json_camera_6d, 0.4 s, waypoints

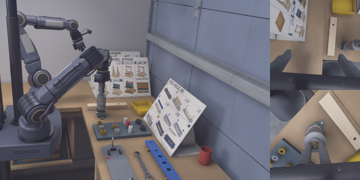R -200 11 1649, -7 94 34, 37 -30 88, 16. L -313 -208 1773, 34 84 43, 28 34 -90, 110. Base. Camera 747, 7 -94 -34
{"right": {"position": [-0.200, 0.011, 1.649], "rotation": [-0.926, -0.192, 0.325, 0.371, -0.295, 0.880], "gripper": 0.016}, "left": {"position": [-0.313, -0.208, 1.773], "rotation": [0.898, -0.423, 0.118, 0.279, 0.344, -0.897], "gripper": 0.110}, "base": [0.000, 0.000, 0.000]}

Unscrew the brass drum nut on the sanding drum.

{"right": {"position": [-0.201, 0.012, 1.649], "rotation": [-0.853, 0.116, -0.509, -0.516, -0.332, 0.790], "gripper": 0.000}, "left": {"position": [-0.313, -0.207, 1.773], "rotation": [0.899, -0.423, 0.118, 0.279, 0.344, -0.896], "gripper": 0.110}, "base": [0.000, 0.000, 0.000]}
